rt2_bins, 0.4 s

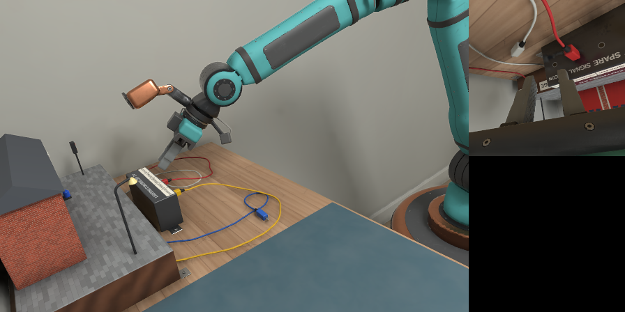R 865 379 77, 66 28 -70, -39 92 1, 28. Base. Camera 477 1042 403, 28 -87 -41, -96 -25 -14

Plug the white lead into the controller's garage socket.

0 137 117 120 126 131 77 191 128 128 128
